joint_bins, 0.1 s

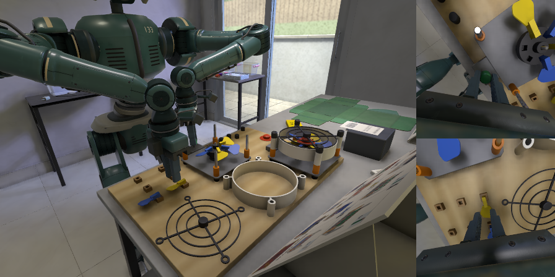R joints 96 25 -113 95 -85 67 -26, 457 -78 69, -1 4 -100, 100 8 -1, 20. L joints 92 27 -110 126 -103 78 151, 314 81 67, 5 7 -100, 77 -64 0, 22. Torso joints 387. Base. Camera 912 -298 394, -73 54 -42, 61 79 -4

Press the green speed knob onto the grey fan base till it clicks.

128 128 128 128 128 128 128 46 128 128 128 128 128 128 128 0 128 128 128 128
